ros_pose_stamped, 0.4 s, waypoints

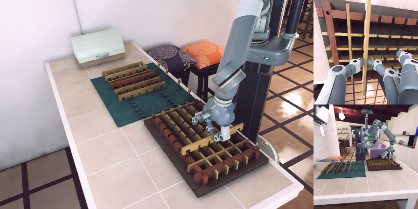R 654 25 116, -9 -13 -99, -54 -83 15, 2, tips 0 -14 175, 30 95 176, 0 11 177, -30 95 176. Base. Camera 1379 244 794, -68 -45 -58, -51 86 -6
pose: {position: {x: 0.6539, y: 0.0254, z: 0.1156}, orientation: {x: 0.956, y: -0.283, z: -0.023, w: 0.073}}
gripper: {position: 0.0017}
thumb: {thumb_x: 0.0000, thumb_y: -0.0145, thumb_z: 0.1748}
index: {index_x: 0.0303, index_y: 0.0947, index_z: 0.1763}
middle: {middle_x: 0.0000, middle_y: 0.0105, middle_z: 0.1770}
ring: {ring_x: -0.0303, ring_y: 0.0945, ring_z: 0.1763}
base: {forward: 0.0000, left: 0.0000, turn_left: 0.000}

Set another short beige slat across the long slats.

pose: {position: {x: 0.6555, y: 0.0272, z: 0.1115}, orientation: {x: 0.956, y: -0.283, z: -0.021, w: 0.071}}
gripper: {position: 0.0000}
thumb: {thumb_x: 0.0000, thumb_y: 0.0025, thumb_z: 0.1668}
index: {index_x: 0.0303, index_y: 0.0948, index_z: 0.1762}
middle: {middle_x: 0.0000, middle_y: -0.0143, middle_z: 0.1637}
ring: {ring_x: -0.0303, ring_y: 0.0942, ring_z: 0.1764}
